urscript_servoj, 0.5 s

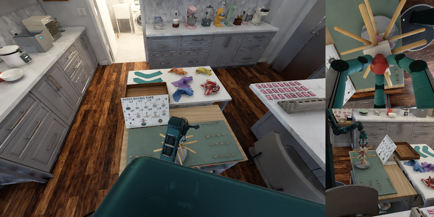R joints 92 17 104 -11 -83 -166, 41 -443 308, 0 0 -100, 33 94 0, 32, tips 0 -24 154, 21 12 154, -22 13 154. Torso joints 842. Base. Head -75 50. Camera 49 -75 1003, 16 -62 -77, -97 -25 0
servoj([1.6093, 0.3023, 1.8197, -0.1935, -1.4459, -2.8903])
rq_move(200)
set_thumb([0.000, -0.024, 0.154])
set_index([0.021, 0.012, 0.154])
set_middle([-0.022, 0.013, 0.154])
set_torso([0.842])
set_base([0.000, 0.000, 0.0000])
set_head([-1.3139, 0.8723])

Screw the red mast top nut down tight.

servoj([1.5125, 0.4017, 1.6599, -0.6430, -1.7215, -2.1692])
rq_move(229)
set_thumb([0.000, -0.005, 0.143])
set_index([-0.001, -0.001, 0.140])
set_middle([0.001, -0.001, 0.139])
set_base([0.000, 0.000, -0.0003])
